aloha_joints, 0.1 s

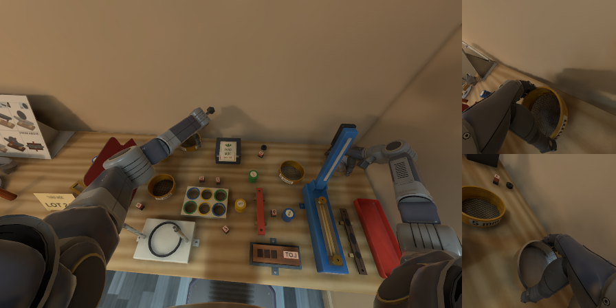R joints 54 54 -55 41 75 -61 -63, 584 -440 58, 0 0 -100, 87 50 0, 96, tips 17 -10 123, 21 111 120, 4 110 124, -13 106 121, -29 104 102. L joints 13 61 -72 34 21 -73 91, 673 255 59, 0 0 -100, -50 -87 0, 96, tips 15 13 122, 21 -109 122, 4 -108 125, -12 -105 121, -28 -103 103. Torso joints 640. Base. Camera 111 4 713, 60 5 -80, 8 -100 0
[0.220, 1.070, -1.251, 0.598, 0.360, -1.276, 1.596, 1.00, 0.015, 0.013, 0.122, 0.021, -0.109, 0.122, 0.004, -0.108, 0.125, -0.012, -0.105, 0.121, -0.028, -0.103, 0.103, 0.943, 0.945, -0.954, 0.707, 1.302, -1.066, -1.091, 1.00, 0.017, -0.010, 0.123, 0.021, 0.111, 0.120, 0.004, 0.110, 0.124, -0.013, 0.106, 0.121, -0.029, 0.104, 0.102, 0.640, 0.000, 0.000, 0.000]

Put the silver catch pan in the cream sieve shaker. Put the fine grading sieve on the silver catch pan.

[0.285, 1.124, -1.238, 0.755, 0.378, -1.417, 1.562, 0.95, 0.015, -0.009, 0.125, 0.021, -0.097, 0.125, 0.004, -0.093, 0.126, -0.012, -0.105, 0.122, -0.028, -0.103, 0.103, 0.998, 0.999, -0.984, 0.842, 1.296, -1.152, -0.968, 0.94, 0.014, 0.012, 0.125, 0.020, 0.098, 0.124, 0.005, 0.094, 0.126, -0.013, 0.102, 0.122, -0.029, 0.104, 0.102, 0.640, 0.000, 0.000, 0.000]
